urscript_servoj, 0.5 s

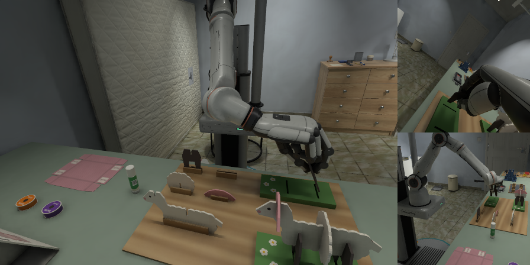R joints -10 29 104 57 75 -149, 571 329 105, 2 45 -89, 3 89 45, 0, tips 22 57 176, 34 76 178, 9 76 177, -14 60 80, -31 59 72. Torso joints 431. Base. Camera 1086 197 442, -85 -29 -43, -29 95 -7
servoj([-0.1765, 0.5008, 1.8238, 0.9875, 1.3111, -2.5942])
rq_move(255)
set_thumb([0.022, 0.057, 0.176])
set_index([0.034, 0.076, 0.178])
set_middle([0.009, 0.076, 0.177])
set_ring([-0.014, 0.060, 0.080])
set_little([-0.031, 0.059, 0.072])
set_torso([0.431])
set_base([0.000, 0.000, 0.0000])

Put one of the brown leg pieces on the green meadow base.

servoj([-0.1874, 0.5487, 1.7920, 0.9816, 1.3390, -2.6275])
set_thumb([0.025, 0.081, 0.166])
set_index([0.031, 0.064, 0.173])
set_middle([0.008, 0.064, 0.171])
set_base([0.000, 0.000, 0.0001])
